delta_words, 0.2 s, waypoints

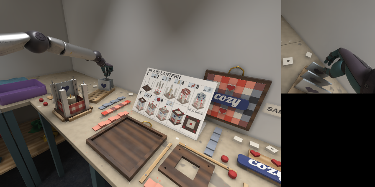R -270 333 1090, 7 98 20, 30 -21 93, 13, tips 15 33 125, 24 60 125, 6 61 125, -10 40 66, -21 39 60. Base. Camera 466, 2 41 91, 100 -4 0

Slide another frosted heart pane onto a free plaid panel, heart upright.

R down 30 tipaway 0 open 1t500500500i500500500m500500500r500500500l500500500 B500500500
